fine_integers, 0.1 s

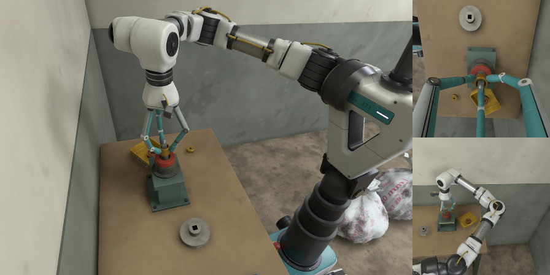R 538 -217 189, 0 0 -100, 82 -57 0, 23, tips 0 -19 198, 15 9 198, -15 9 199. Camera 665 283 648, -35 -69 -63, -91 41 6
53837,-21706,18935,27787,14621,-16,2306,0,-1861,19848,1491,923,19831,-1545,852,19877

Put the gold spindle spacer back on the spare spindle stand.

53770,-21688,17304,27789,14621,-9,852,0,-807,19537,-30,139,19231,-76,30,19351
